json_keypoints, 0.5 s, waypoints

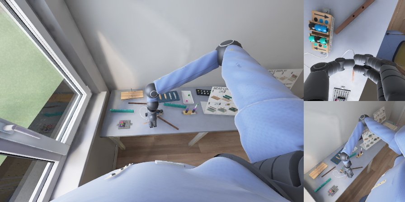R 513 -37 54, 0 4 -100, -99 -14 0, 0, tips 0 -10 158, 15 7 160, -15 8 160. Camera 132 -10 844, 61 -5 -79, -9 -100 0
{"arm": {"points": [513.2, -42.2, 173.9, 522.8, -35.7, 54.1, 503.0, -38.4, 54.0], "thumb": [0.0, -10.3, 158.2], "index": [15.2, 7.1, 160.1], "middle": [-15.2, 7.9, 159.6]}}

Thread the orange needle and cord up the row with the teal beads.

{"arm": {"points": [514.4, -52.6, 173.8, 523.8, -50.4, 53.8, 505.3, -42.6, 54.2], "thumb": [0.0, -6.3, 155.1], "index": [15.2, 3.5, 157.8], "middle": [-15.2, 3.9, 157.5]}}
